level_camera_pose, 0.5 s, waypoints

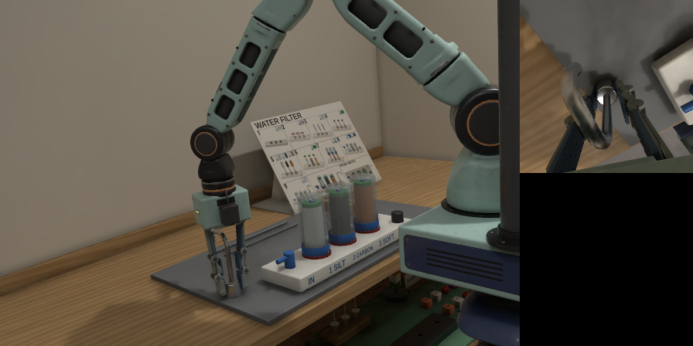R -105 450 1045, 0 100 0, 91 0 41, 31. Base. Camera 1353, -2 22 97, 99 11 0
R474612511500600500591500541031 B500500500

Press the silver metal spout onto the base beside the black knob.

R474606511500600500591500541019
